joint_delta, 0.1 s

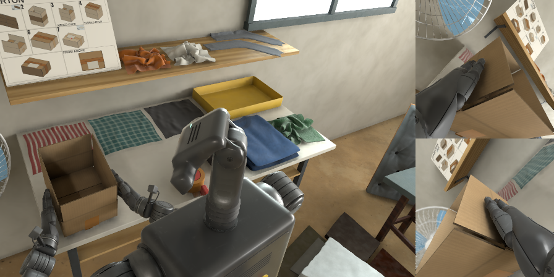R joints 15 13 -41 99 -41 -19 148, 510 45 922, 44 90 0, 90 -44 0, 30, tips 55 104 74, 27 144 97, 4 154 101, -18 145 97, -40 123 85. L joints 20 45 -41 97 11 8 124, 517 134 919, 26 -97 -1, -97 -26 1, 30, tips 55 -104 74, 27 -143 97, 4 -153 102, -18 -144 98, -40 -124 84. Torso joints 305. Base. Camera -304 356 1805, 58 -55 -60, -63 -77 10

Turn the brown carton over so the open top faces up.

R443426579440390615507497t500500500i499499502m501494507r500499500l500500500 L485468506437483580471497t500500500i500501501m501504505r501501502l500500500 B500500500
